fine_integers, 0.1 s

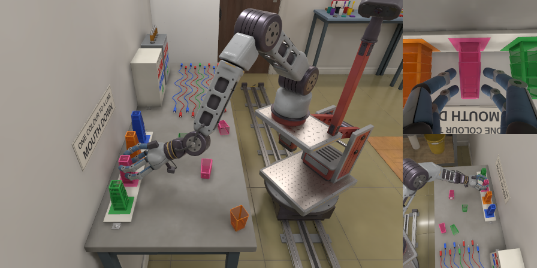R 1060 15 83, 79 -47 -39, 51 86 -2, 49, tips 19 -32 147, 18 33 147, -18 30 147, -18 -30 147. Base. Camera 1152 667 680, -39 -69 -61, -87 50 0
106011,1462,8268,5118,19223,-3634,4890,1866,-3235,14688,1842,3256,14674,-1842,3026,14687,-1842,-3028,14683,0,0,0

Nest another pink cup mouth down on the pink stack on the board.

105927,1511,8424,5119,19222,-3634,5952,1866,-3774,14687,1842,3825,14674,-1842,3758,14680,-1842,-3762,14677,5,6,-1
